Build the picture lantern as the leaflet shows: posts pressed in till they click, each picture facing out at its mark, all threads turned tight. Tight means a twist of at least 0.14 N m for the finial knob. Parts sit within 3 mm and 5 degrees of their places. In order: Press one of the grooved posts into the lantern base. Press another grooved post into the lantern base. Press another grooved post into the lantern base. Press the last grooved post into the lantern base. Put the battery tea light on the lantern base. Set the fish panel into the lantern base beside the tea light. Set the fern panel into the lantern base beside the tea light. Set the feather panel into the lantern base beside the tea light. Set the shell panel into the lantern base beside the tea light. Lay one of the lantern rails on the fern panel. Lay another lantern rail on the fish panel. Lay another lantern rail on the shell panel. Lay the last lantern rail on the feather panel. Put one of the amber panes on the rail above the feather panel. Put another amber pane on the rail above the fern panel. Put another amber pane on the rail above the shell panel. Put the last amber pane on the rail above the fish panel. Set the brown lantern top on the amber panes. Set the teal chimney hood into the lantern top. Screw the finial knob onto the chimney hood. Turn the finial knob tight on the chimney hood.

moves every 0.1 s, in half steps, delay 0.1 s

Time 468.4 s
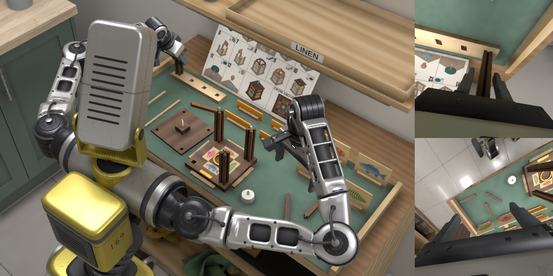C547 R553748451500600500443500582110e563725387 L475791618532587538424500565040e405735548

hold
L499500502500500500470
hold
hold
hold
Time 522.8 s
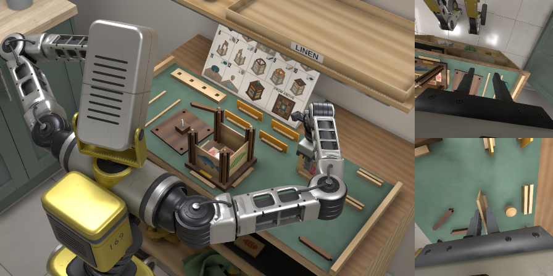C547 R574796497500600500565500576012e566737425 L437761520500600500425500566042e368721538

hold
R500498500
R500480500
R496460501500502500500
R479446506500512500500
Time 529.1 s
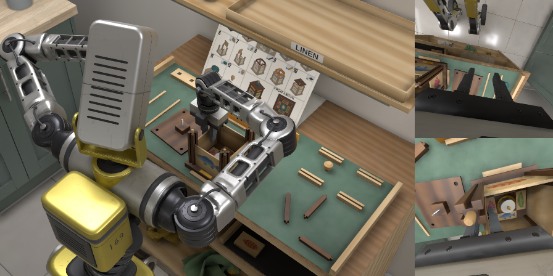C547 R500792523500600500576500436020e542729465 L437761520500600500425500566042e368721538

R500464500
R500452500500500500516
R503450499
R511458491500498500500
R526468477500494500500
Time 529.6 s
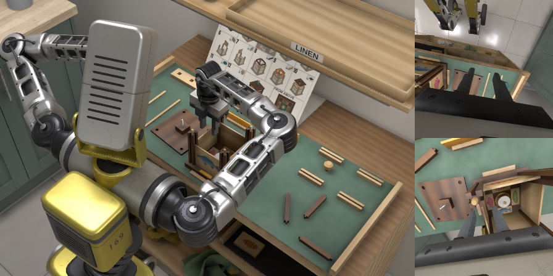C547 R500782522500600500577500436036e542724464 L437761520500600500425500566042e368721538

R547480459499488502500
R571486439501482503500
R585490427502478501500
R591494422500476500500
R586502425499478502500e550502405
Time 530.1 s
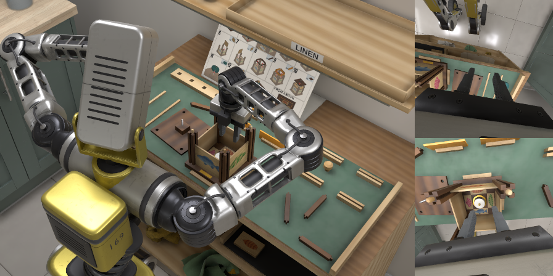C547 R517777508499600501585501448036e554722449 L437761520500600500425500566042e368721538

R579514431499480502500e540508410
R576528435500480500500
R576546435498478499500
R578558435498476499500
R578562435499476497500
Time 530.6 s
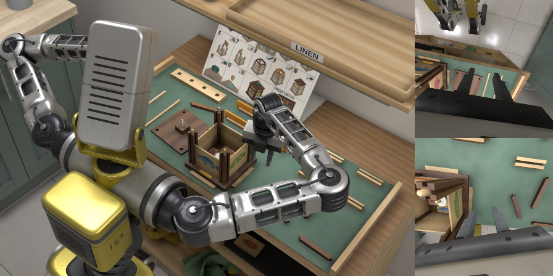C547 R539785489498600501594502466036e566727424 L437761520500600500425500566042e368721538

R573558438499480497500
R562550447499482497500
R549538459499486497500
R535526471499490497500
R520516483500494500500
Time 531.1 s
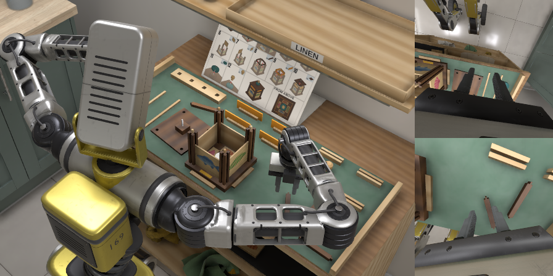C547 R556798475500600500598500483036e568734405 L437761520500600500425500566042e368721538

hold
hold
hold
hold
hold
R527500496500522500500
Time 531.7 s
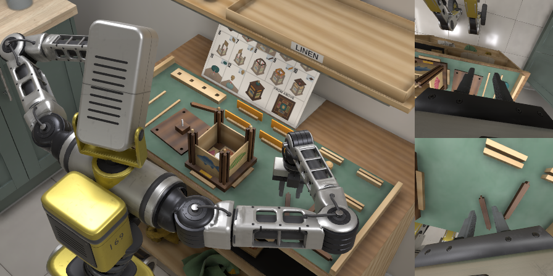C547 R557799474500600500599500485036e568735403 L437761520500600500425500566042e368721538

R556500491500546500500
R576500487500562500500e498496487
R580500486500568500500e499494491
R567500488501556498500
R545500492501536498500
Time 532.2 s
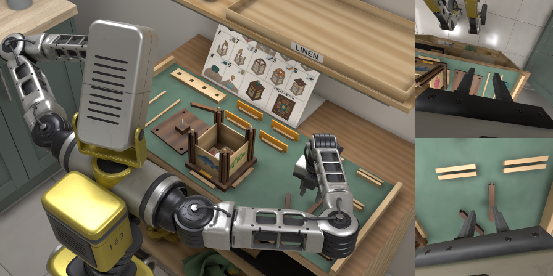C547 R574799471499600500581500441036e567735400 L437761520500600500425500566042e368721538

R520500496500518500500
R507500498
hold
hold
hold
R482500503500484500500
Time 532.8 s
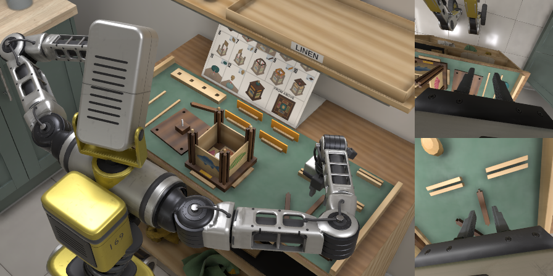C547 R578799470500600500573500432036e567735399 L437761520500600500425500566042e368721538

R464500507500464500500
R446500510500446500500
R435500512500434500500
R437500511500436500500
R446500510500446500500
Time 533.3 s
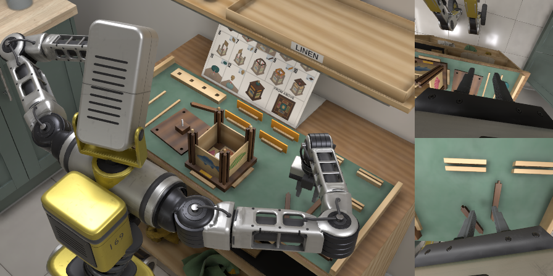C547 R567799472500600500593500463036e567735400 L437761520500600500425500566042e368721538

R462500506500460500500
R475500505500474500500
R487500502500488500500
hold
hold
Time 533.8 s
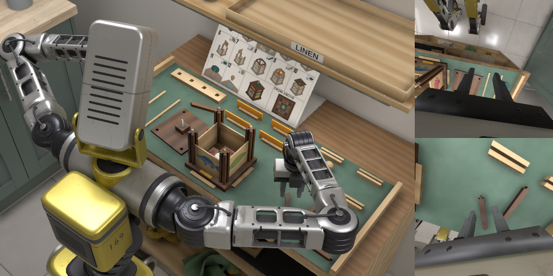C547 R558799474500600500600500495036e567735403 L437761520500600500425500566042e368721538

hold
hold
R497508491500510500500
R491518482500520500500
R492528485500518500500e498502493
R496532492
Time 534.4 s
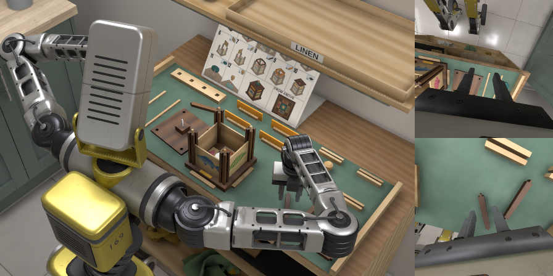C547 R557802471500600500599500486036e567736401 L437761520500600500425500566042e368721538

R498530499500504500500
R498526499500502500486
R500514500
hold
hold
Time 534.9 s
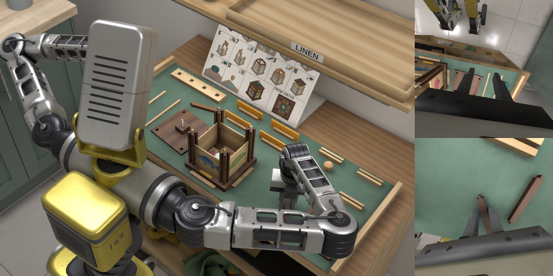C547 R556808471500600500599500484022e567737401 L437761520500600500425500566042e368721538

R500500500500500500478
hold
hold
hold
R500496500
R499482502
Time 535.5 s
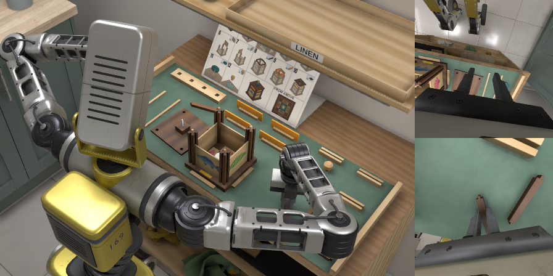C547 R556808471500600500599500484013e567737401 L437761520500600500425500566042e368721538

R496466505500502500500
R482450517502508501500
R466436533502516501500
R453426548502524501500
R443422557503528499500
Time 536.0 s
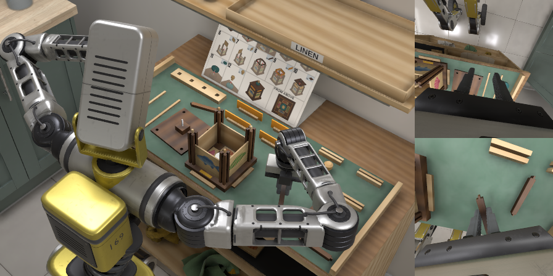C547 R551795476500600501597500475013e568734404 L437761520500600500425500566042e368721538

R440420560503528499500e493458571
R440420560503528499500e488454574
R440420560503530499500e482454574
R441424558503530499500
R445434553503526499500
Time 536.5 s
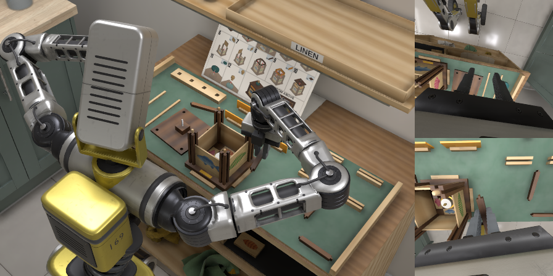C547 R535774492502600503587500450013e565724423 L437761520500600500425500566042e368721538

R450446549503522499500
R460468539503518499500
R467488529503512499500
R480506517503508499500
R489516507
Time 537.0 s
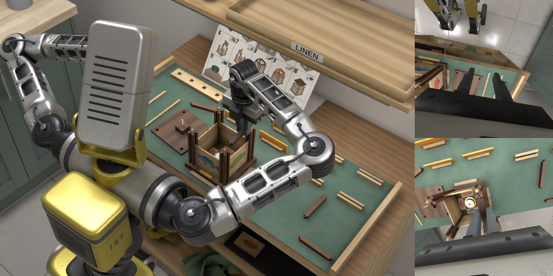C547 R524764503504600505577500436013e558716438 L437761520500600500425500566042e368721538

hold
hold
R500500500
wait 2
R500508500
R499516502
R501516503
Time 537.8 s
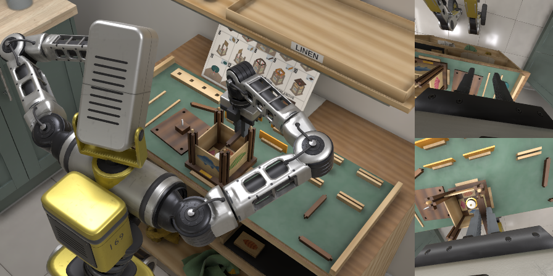C547 R523767503505600505576500435013e558717439 L437761520500600500425500566042e368721538

R500512500
R499510497
R497510495
R497508497
R498508499
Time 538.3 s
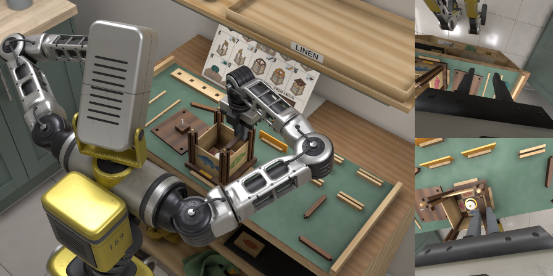C547 R522770503505600505576500435013e558718439 L437761520500600500425500566042e368721538

R500510500497500503500
R500510500496500505500
R500508500
hold
hold
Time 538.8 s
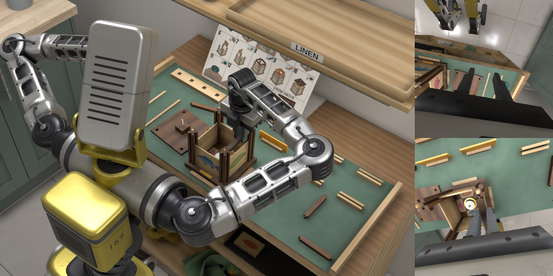C547 R522772503502600503576500435013e559720440 L437761520500600500425500566042e368721538

hold
R501504503497500501500
R501510503495500503500
R500516500494500504500
R500520500
R500530500499500502500
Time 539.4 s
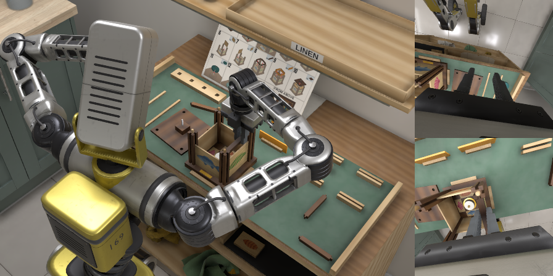C547 R523774503501600501576500435013e559721441 L437761520500600500425500566042e368721538

R500536500
R500532500
R500522500
R500512500
hold
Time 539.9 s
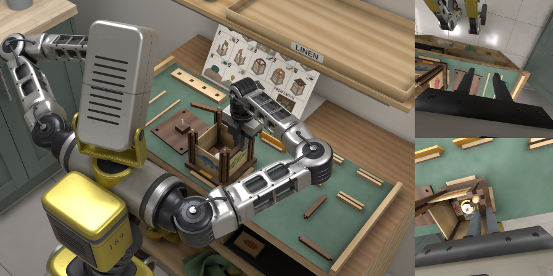C547 R523782503500600500576500435013e559725441 L437761520500600500425500566042e368721538

hold
R500502500500500500517
hold
hold
hold
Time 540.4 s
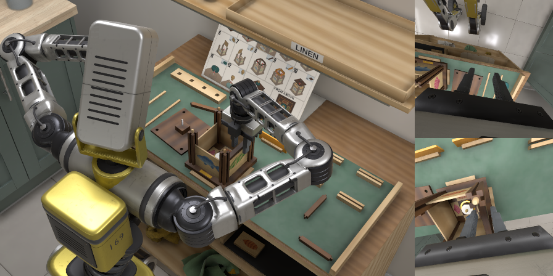C547 R523783503500600500576500435030e559725441 L437761520500600500425500566042e368721538

R500488500
R500468500
R504460495500496500506
R511466487500490500500e504480482
R526482466500478500500
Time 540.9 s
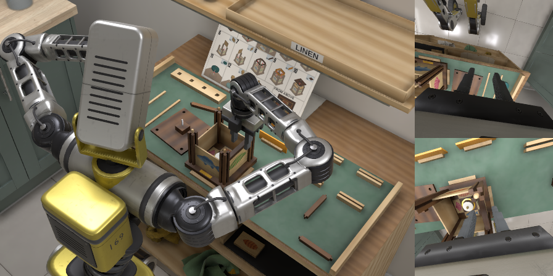C547 R523776503500600500578500437036e559723440 L437761520500600500425500566042e368721538

R542496442500462500500
R555514421500450500500
R562530409500440500500
R566540402498432499500
R567544400498430499500
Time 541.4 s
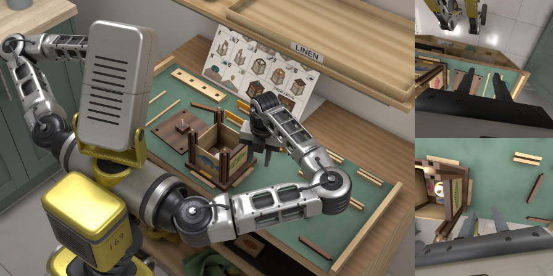C547 R537779484500600501597500475036e566726421 L437761520500600500425500566042e368721538

R567544400500430500500
R566544402500430500500e488524378
R566544402498432499500
R566544402498432499500
R562542409500434500500
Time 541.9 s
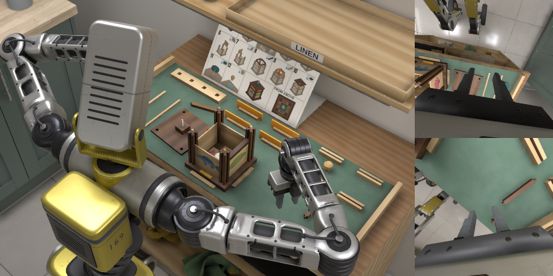C547 R555791456500600500592500539036e565734388 L437761520500600500425500566042e368721538

R556536419500442500500
R544528437498454499500
R529520457498468499500
R516510476500482500500
R508504490
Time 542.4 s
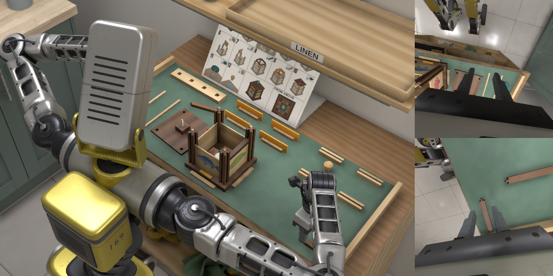C547 R566799439499600500568500573036e556738369 L437761520500600500425500566042e368721538

hold
hold
hold
hold
R508508494
R514518490
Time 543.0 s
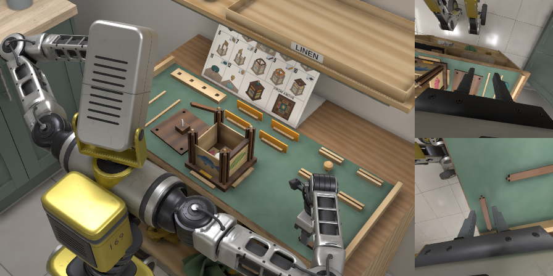C547 R567800438500600500567500574036e555738367 L437761520500600500425500566042e368721538

R511528491
R506532496
R501530498
R500524500500500500486
R500512500
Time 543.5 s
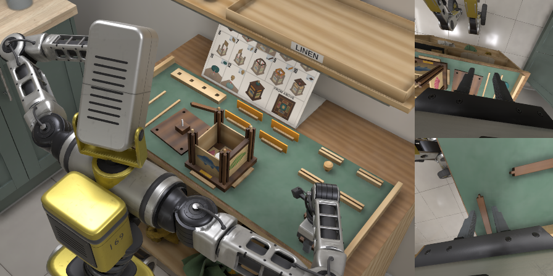C547 R569807437499600500567500574036e555738367 L437761520500600500425500566042e368721538

R500504500
hold
R500500500500500500478
hold
hold
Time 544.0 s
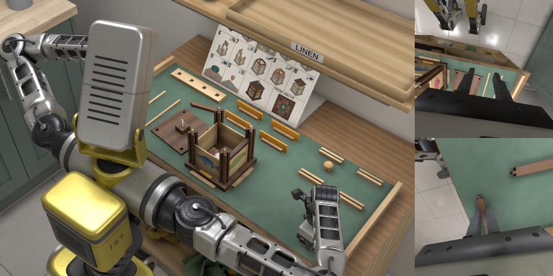C547 R569808437499600500567500574013e555738367 L437761520500600500425500566042e368721538

hold
R500498500
R497484501
R494466506
R477454520
R458446537
R439440556502498501500
